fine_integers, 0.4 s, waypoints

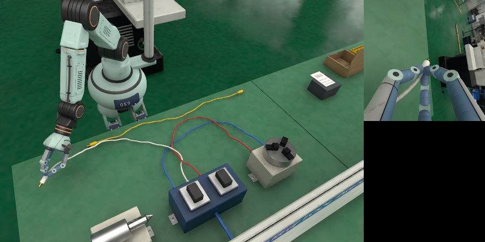R 441 -436 112, 55 -63 -55, -48 -78 41, 2, tips 0 -10 147, 5 3 145, -9 6 147. Base. Camera 1093 -252 951, -58 34 -74, 48 88 3
44092,-43579,11207,23034,-4011,9779,173,0,-955,14652,519,281,14496,-910,644,14676,0,0,0

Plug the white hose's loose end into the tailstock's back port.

48215,-39533,12480,23137,-709,11937,0,0,-397,14386,57,15,14275,-222,164,14308,6,0,0
